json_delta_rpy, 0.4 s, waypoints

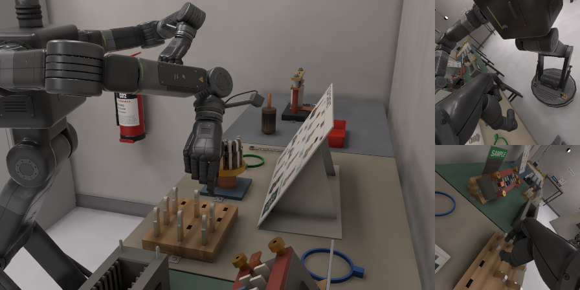R 501 -345 1035, 1 0 -100, -12 -99 0, 12, tips 15 28 124, 15 66 126, 7 43 74, -10 40 66, -22 39 59. L 338 170 1153, 0 0 -100, 51 86 0, 30, tips 16 -16 107, 16 -78 108, 6 -43 74, -10 -40 66, -21 -39 59. Base. Camera 554 -1136 1430, -5 93 -36, 100 5 -1

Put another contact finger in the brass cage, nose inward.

{"right": {"position": {"x": -1.8, "y": -5.7, "z": -21.2}, "rotation": {"roll": -0.1, "pitch": 0.3, "yaw": -8.2}, "thumb": {"thumb_x": -0.1, "thumb_y": 0.1, "thumb_z": 0.0}, "index": {"index_x": -0.1, "index_y": -0.1, "index_z": -0.1}, "middle": {"middle_x": -0.1, "middle_y": 0.1, "middle_z": -0.3}, "ring": {"ring_x": 0.1, "ring_y": 0.5, "ring_z": -0.3}, "little": {"little_x": 0.2, "little_y": 0.0, "little_z": 0.1}}, "left": {"position": {"x": 0.2, "y": 0.5, "z": -0.9}, "rotation": {"roll": 0.0, "pitch": 0.1, "yaw": 0.0}, "thumb": {"thumb_x": -0.1, "thumb_y": 0.2, "thumb_z": 0.0}, "index": {"index_x": 0.0, "index_y": -0.1, "index_z": 0.0}, "middle": {"middle_x": 0.0, "middle_y": 0.1, "middle_z": -0.8}, "ring": {"ring_x": 0.0, "ring_y": 0.0, "ring_z": 0.1}, "little": {"little_x": -0.1, "little_y": 0.0, "little_z": 0.4}}, "base": {"forward": 0.1, "left": 0.0, "turn_left": 0.0}}
